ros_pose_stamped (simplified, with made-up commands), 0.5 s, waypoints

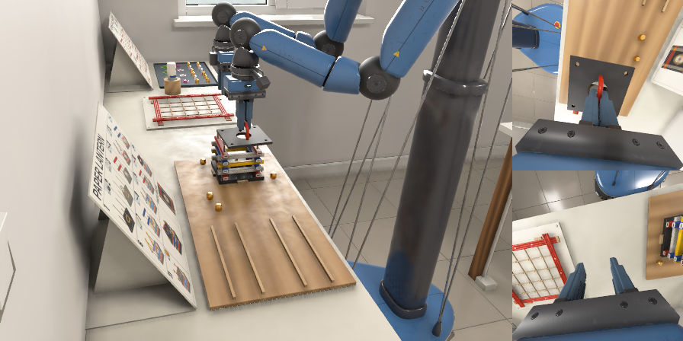R 451 -343 169, 1 0 -100, 0 100 0, 45. L 463 -24 176, 0 0 -100, 100 8 0, 7. Base. Camera 721 1027 611, -24 -85 -47, -97 25 3
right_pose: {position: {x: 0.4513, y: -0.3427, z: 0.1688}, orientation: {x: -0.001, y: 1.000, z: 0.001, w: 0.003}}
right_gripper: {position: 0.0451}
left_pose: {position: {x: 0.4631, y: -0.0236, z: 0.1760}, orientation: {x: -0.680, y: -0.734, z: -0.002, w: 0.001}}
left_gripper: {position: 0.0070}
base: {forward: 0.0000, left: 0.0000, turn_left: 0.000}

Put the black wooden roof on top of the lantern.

right_pose: {position: {x: 0.4512, y: -0.3426, z: 0.1689}, orientation: {x: -0.001, y: 1.000, z: 0.002, w: 0.003}}
left_pose: {position: {x: 0.4694, y: -0.0693, z: 0.1639}, orientation: {x: -0.703, y: -0.711, z: -0.001, w: 0.000}}
left_gripper: {position: 0.0000}
base: {forward: 0.0000, left: -0.0002, turn_left: 0.000}
